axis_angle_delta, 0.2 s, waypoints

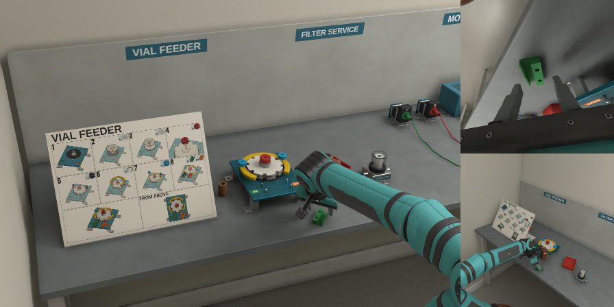R 353 -249 38, 12 -50 -86, 97 23 0, 50. Camera -206 934 1012, 51 -68 -53, -79 -61 2

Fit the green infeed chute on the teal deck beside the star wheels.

position: -0.1 0.0 -0.2; rotation: -0.55 -0.09 -0.83 0.9
